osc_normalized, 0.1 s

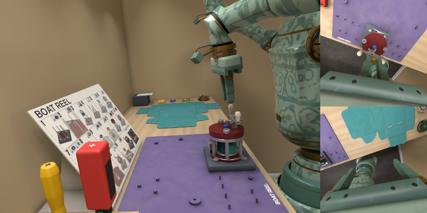R 391 -238 371, 0 0 -100, 0 -100 0, 110. L 378 265 215, -9 -3 -100, 26 -97 0, 18. Base. Camera 446 907 358, 21 -95 -24, -98 -19 -10

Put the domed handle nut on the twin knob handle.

[0.000, 0.000, 0.000, 0.000, 0.000, 0.000, -1.00, -0.020, 0.000, -0.037, 0.010, 0.005, 0.017, 0.84, 0.000, 0.000, 0.000]
